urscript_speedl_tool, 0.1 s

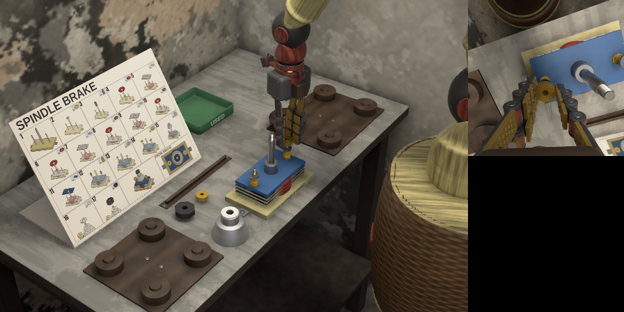R 117 955 1405, 0 100 0, -80 0 -61, 27. Base. Camera 1072, 0 58 81, 100 1 0

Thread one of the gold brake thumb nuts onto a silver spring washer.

speedl(in_tool([-0.001, 0.000, 0.023, 0.00, 0.00, 0.00]), a=5)
rq_move(222)
set_base([0.000, 0.000, 0.00])
